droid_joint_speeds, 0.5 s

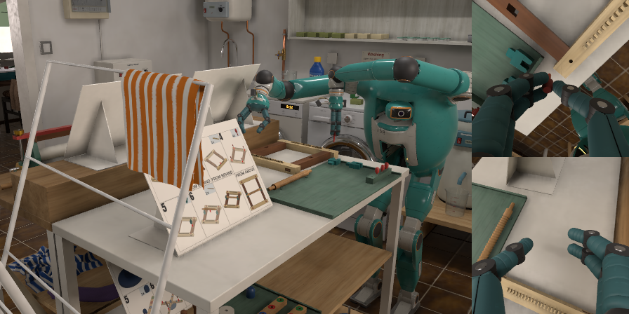R joints 79 62 -33 77 71 -64 94, 731 -294 173, 65 26 -71, 37 -93 0, 45, tips 0 -31 145, 12 30 146, -12 31 147. L joints 130 13 -83 89 -80 87 -42, 361 -152 119, 13 9 -99, -81 -57 -16, 4, tips 0 11 145, 12 -10 146, -12 -11 146. Torso joints 420. Base. Camera 2057 804 577, -72 -64 -29, -66 75 0

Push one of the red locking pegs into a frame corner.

[0.00, 0.00, 0.00, 0.00, 0.00, 0.00, 0.00, 0.64, 0.000, 0.000, 0.000, 0.000, 0.000, 0.000, 0.000, 0.000, 0.000, -0.06, -0.18, -0.06, -0.10, -0.08, -0.08, -0.04, 1.00, 0.000, 0.000, 0.000, 0.000, 0.000, 0.000, 0.000, 0.000, 0.000, 0.000, 0.000, 0.000, 0.000]
